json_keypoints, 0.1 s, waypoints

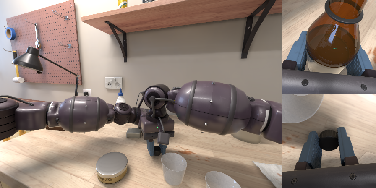R 704 95 30, -1 0 -100, -50 86 1, 28. L 848 107 68, 50 -83 -25, -86 -51 0, 58. Camera 365 31 276, 93 32 -19, 33 -95 0
{"right": {"points": [705.5, 95.3, 149.9, 716.0, 74.5, 29.8, 691.7, 116.3, 30.1]}, "left": {"points": [788.3, 206.3, 97.8, 814.2, 86.6, 67.3, 881.4, 126.6, 67.7]}}

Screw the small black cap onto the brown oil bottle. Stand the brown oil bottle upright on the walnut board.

{"right": {"points": [714.1, 99.0, 211.5, 722.9, 80.6, 91.4, 701.9, 117.6, 91.7]}, "left": {"points": [769.8, 200.0, 109.1, 798.8, 82.1, 78.8, 860.0, 118.5, 79.3]}}
